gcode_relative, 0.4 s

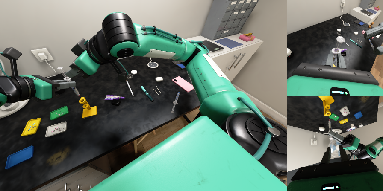R 490 5 303, 54 66 -53, -79 61 -5, 28. L 545 48 222, 47 -69 -55, -83 -56 0, 13. Base. Camera 122 -40 507, 57 -34 -75, -51 -86 0

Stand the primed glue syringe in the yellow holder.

T1 G91 G1 X-3.2 Y-3.4 Z2.7
T2 G91 G1 X4.9 Y2.3 Z-6.6 A0.2 B0.1 C1.9 S8.0
